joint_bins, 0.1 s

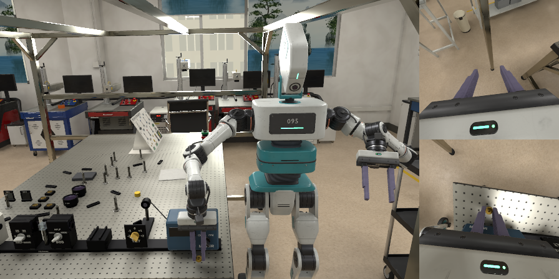R joints 64 40 -57 55 -115 90 7, 579 -404 38, 1 0 -100, 2 -100 0, 20. L joints 46 49 -31 127 -130 91 37, 524 216 233, 65 -17 -74, -25 -97 0, 65. Torso joints 375. Base. Camera 1471 -322 741, -96 -4 -29, -3 100 -2

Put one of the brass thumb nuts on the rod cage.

135 127 129 128 129 136 134 0 128 128 128 128 128 128 128 129 128 128 128 128
